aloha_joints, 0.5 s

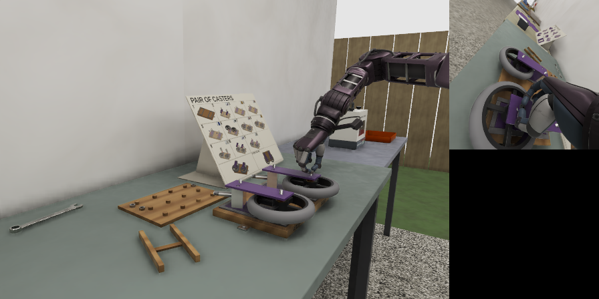R joints 104 50 -124 123 65 -32 32, 437 -87 80, 0 0 -100, 60 80 0, 3, tips 14 27 90, 17 48 92, 6 38 53, -8 34 48, -18 34 43. Torso joints 642. Base. Camera 371 726 307, 34 -92 -21, -94 -35 1
[1.815, 0.877, -2.169, 2.139, 1.126, -0.552, 0.552, 0.04, 0.014, 0.027, 0.090, 0.017, 0.048, 0.092, 0.006, 0.038, 0.053, -0.008, 0.034, 0.048, -0.018, 0.034, 0.043, 0.642, 0.000, 0.000, 0.000]

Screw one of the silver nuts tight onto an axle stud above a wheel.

[1.653, 0.762, -1.976, 2.311, 0.704, -1.287, 1.689, 0.00, 0.015, 0.032, 0.088, 0.017, 0.040, 0.088, 0.006, 0.038, 0.052, -0.009, 0.035, 0.047, -0.018, 0.035, 0.042, 0.640, 0.000, 0.000, 0.000]
